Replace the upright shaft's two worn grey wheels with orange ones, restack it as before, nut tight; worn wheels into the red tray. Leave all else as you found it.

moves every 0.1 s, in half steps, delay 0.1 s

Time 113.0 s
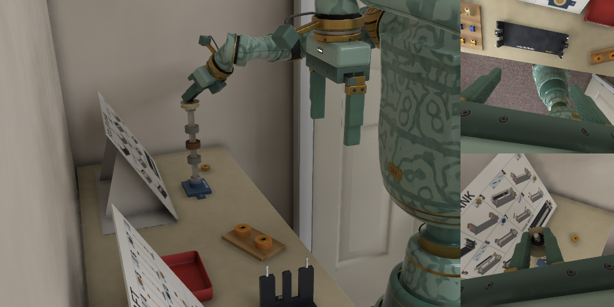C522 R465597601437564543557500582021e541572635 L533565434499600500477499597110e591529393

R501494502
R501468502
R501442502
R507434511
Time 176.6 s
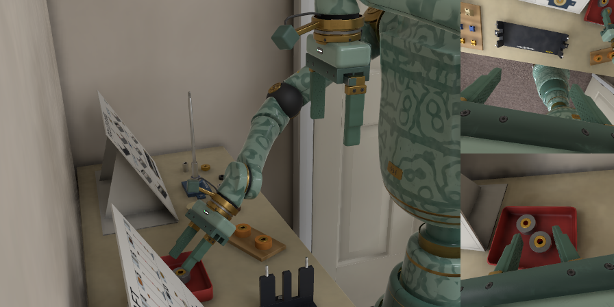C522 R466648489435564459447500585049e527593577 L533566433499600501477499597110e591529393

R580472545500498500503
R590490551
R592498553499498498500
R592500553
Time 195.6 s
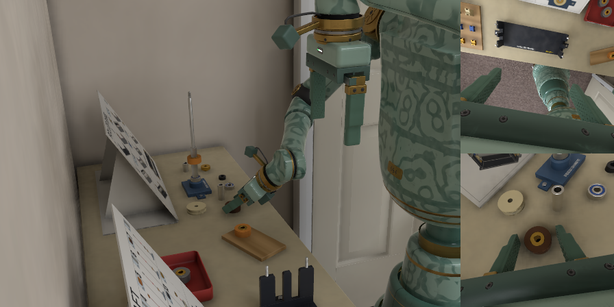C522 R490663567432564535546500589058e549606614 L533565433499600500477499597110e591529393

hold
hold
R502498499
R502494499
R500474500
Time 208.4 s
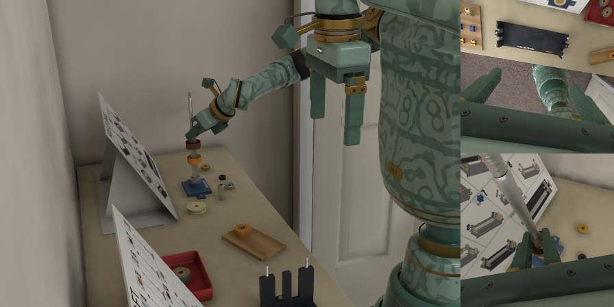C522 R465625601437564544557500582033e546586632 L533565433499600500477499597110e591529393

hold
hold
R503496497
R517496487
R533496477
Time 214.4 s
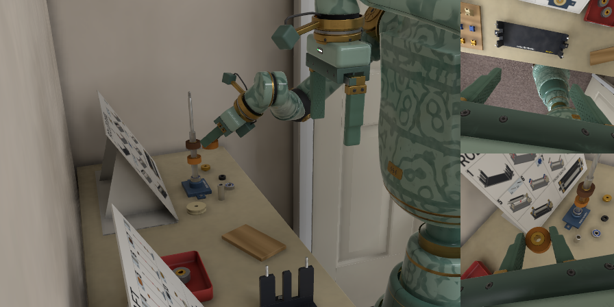C522 R477608559433565535547501588039e540604601 L533566433499600501477499597110e591529393

R465428588501510502500e485466539
R469434589500508500500e489464546
R472438592500508500500
R474442598500508500500
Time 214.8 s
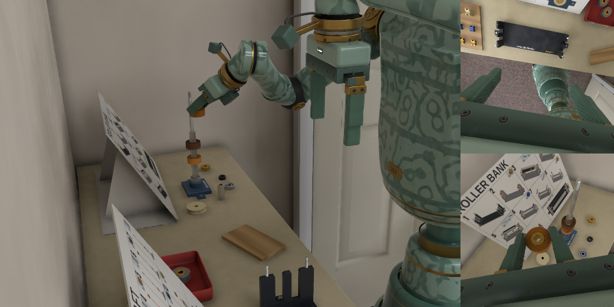C522 R470593578435564540552500585039e537596610 L533566433499600501477499597110e591529393

R479450596501508502500
R482458591501506502500
R489482569502506499500
R494510539
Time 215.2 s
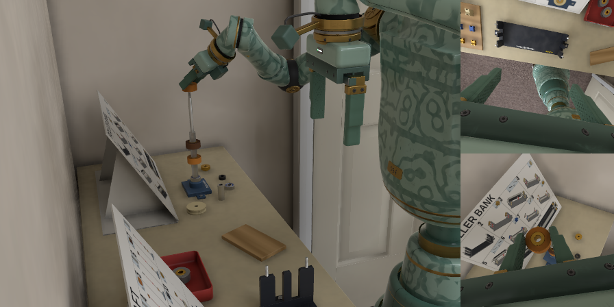C522 R465584599437564543557500582039e539588622 L533565434499600500477499597110e591529393

R500524515
hold
hold
R500498500
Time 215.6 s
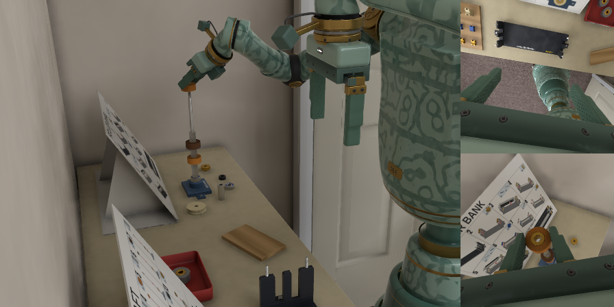C522 R465587601437564544557500582039e541588624 L533565434499600500477499597110e591529393

hold
hold
R502508501
R501520502
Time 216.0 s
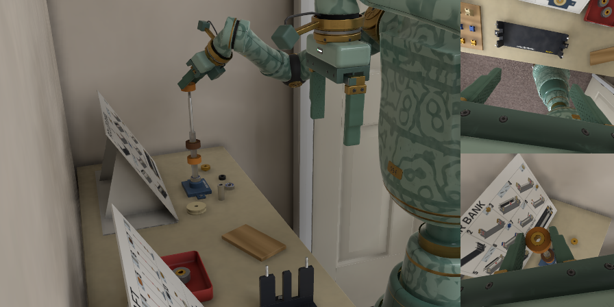C522 R465588601437564544557500582039e541588625 L533565433499600500477499597110e591529393

R501532502
R502546499498498501500
R500562500
R501582498
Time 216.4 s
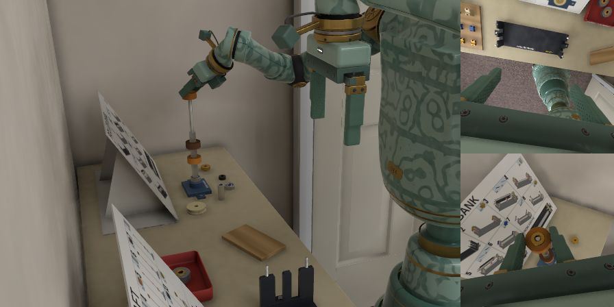C522 R465599601437564544557500582039e544590627 L533565434499600500477499597110e591529393

R499592498
R499590498
R499570498
R499546498
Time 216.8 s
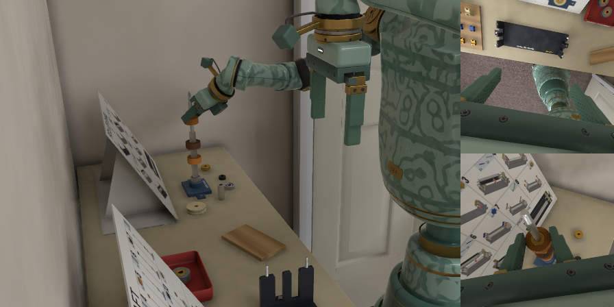C522 R465614601437564544557500582039e549593629 L533565434499600500477499597110e591529393

R499524498
hold
hold
hold
R499500498500500500516
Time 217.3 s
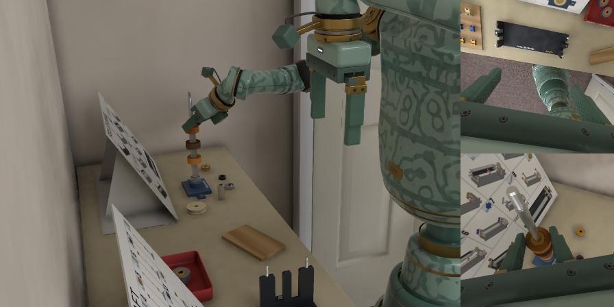C522 R465617601437564544557500582039e549593629 L533565434499600500477499597110e591529393

hold
hold
hold
R511496495
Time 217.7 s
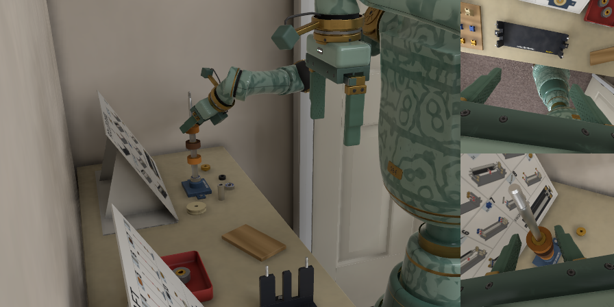C522 R465618601437564544557500582055e549594629 L533566433499600500477499597110e591529393

R525494483
R542498471
R554504461
R557522456500500500493
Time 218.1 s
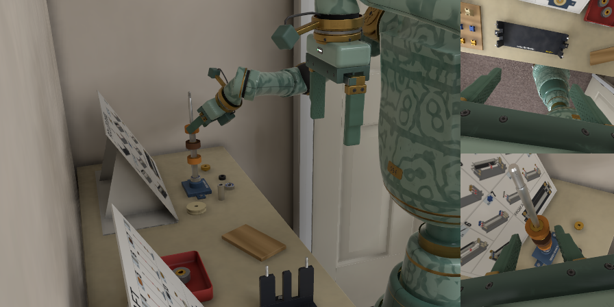C522 R474618594436564543557500582052e551597627 L533565433499600500477499597110e591529393

R553550455499502498500
R545572457499502498493
R538584461500502500500
R532586465500502500494
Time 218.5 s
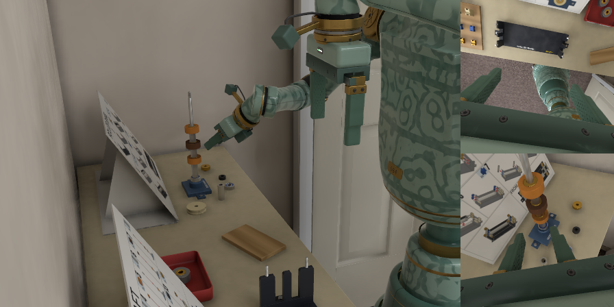C522 R483634586437564544558500582035e556605623 L533566433499600500477499597110e591529393

R530586465500502500500
R524576471500502500500
R516560481
R508538492
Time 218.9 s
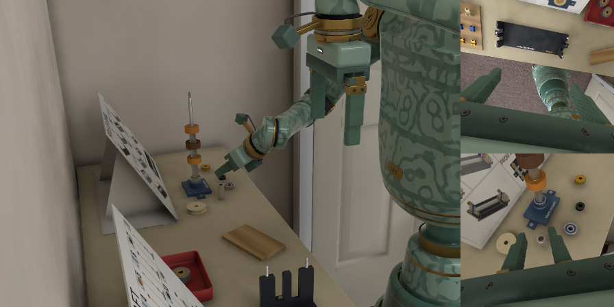C522 R486647581438564545559500581035e559610618 L533565433499600500477499597110e591529393

R504516499
hold
hold
hold
R485494514
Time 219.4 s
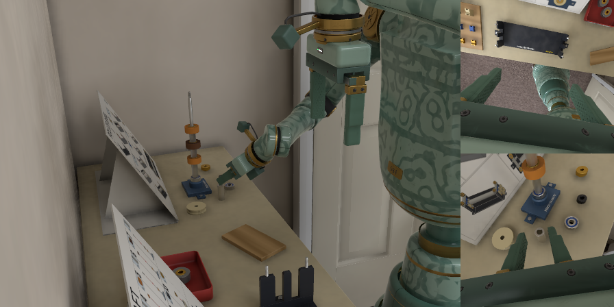C522 R487649580438564545559500581035e559610617 L533565433499600500477499597110e591529393

R471496524
R476520519
R491546506
R502556499
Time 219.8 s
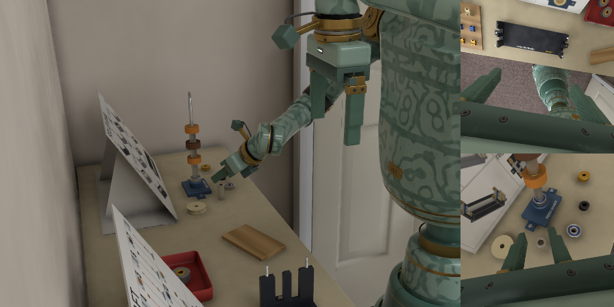C522 R483652584438564545559500581035e557608618 L533565434499600500477499597110e591529393

R504552499
R502532499
hold
hold
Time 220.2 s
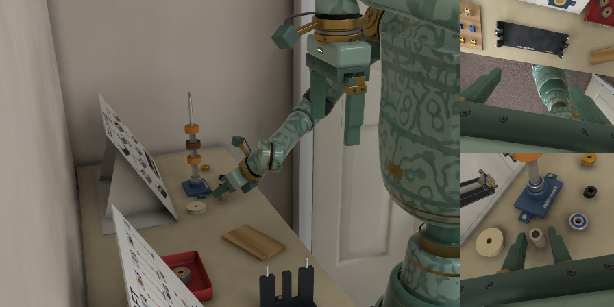C522 R483661584438564545559500581035e557610617 L533565433499600500477499597110e591529393

hold
R502500501500500500474
hold
hold
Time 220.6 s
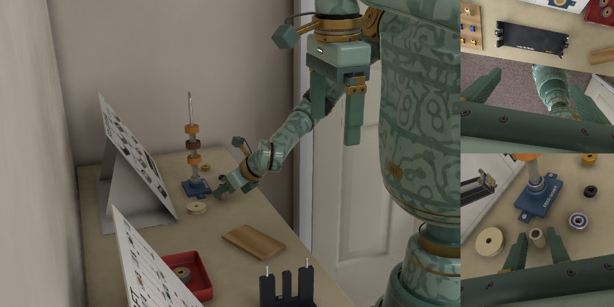C522 R483661584438564545559500581017e558610617 L533565433499600500477499597110e591529393

R500498500
R500494500
R500474500
R500448500
R497418503
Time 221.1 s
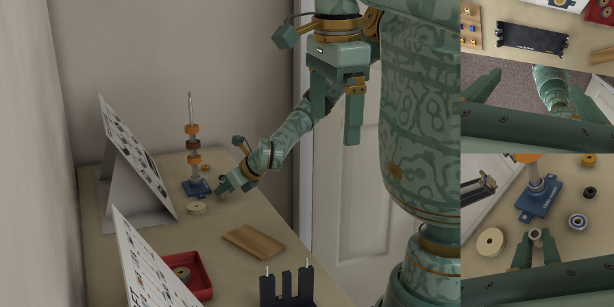C522 R483657584438564545559500581017e558609618 L533566433499600500477499597110e591529393

R493398506e489484515
R490388509
R487388512
R483388515
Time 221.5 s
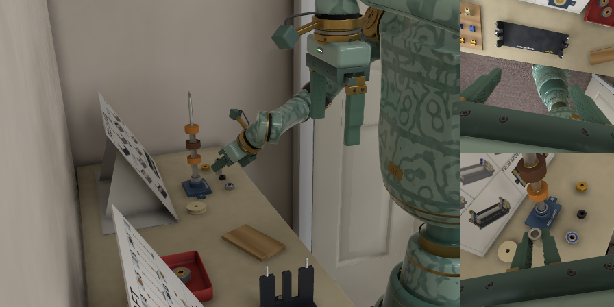C522 R481634585438564544558500581017e555606621 L533565433499600500477499597110e591529393

R482386517
R480388518500500500500
R478390518500498500500
R474388521
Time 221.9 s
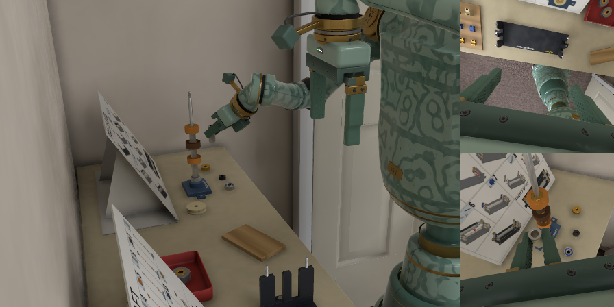C522 R478613588438565544558500581017e551604619 L533565433499600500477499597110e591529393

R474390525e459482478
R469396531501500502500e456474480
R463402534
R459424540
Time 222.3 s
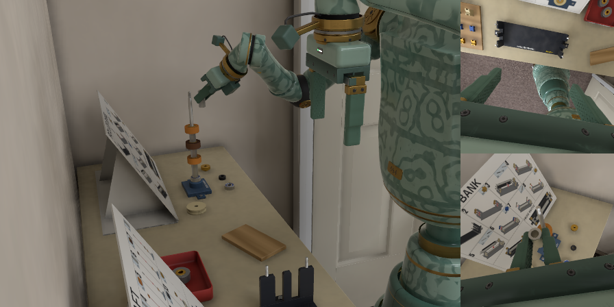C522 R471589595437565543557501582017e542599614 L533566433499600500477499597110e591529393

R459448542502500501500
R475490529
R489520513
R499524502
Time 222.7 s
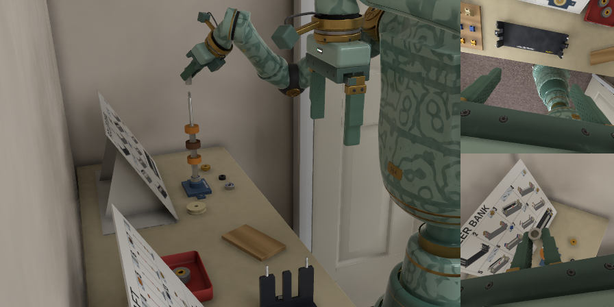C522 R465584601437564544557500582017e540592619 L533565434499600500477499597110e591529393

hold
hold
hold
R502508499
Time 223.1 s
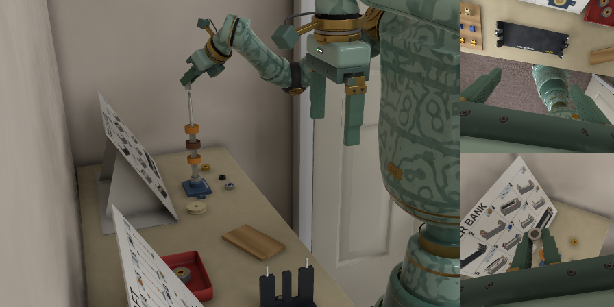C522 R465586601437564544557500582017e540593620 L533565433499600500477499597110e591529393

R502520499
R502530501
R502540499
R502566499
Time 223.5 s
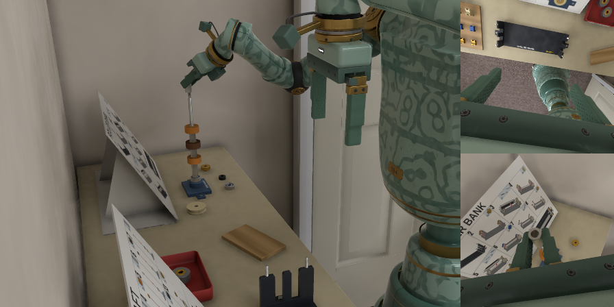C522 R465590601436563545558500582017e543593622 L534565433499600501477499597110e591529393

R498576501
R499578498498498499500
R501574498
R499560498
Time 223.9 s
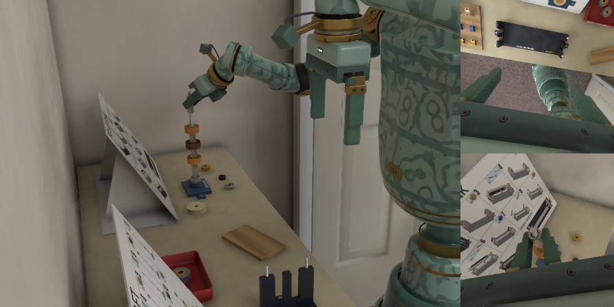C522 R465608601437564544557500582017e548595626 L533565434499600500477499597110e591529393

R499540498
R501518498
hold
hold
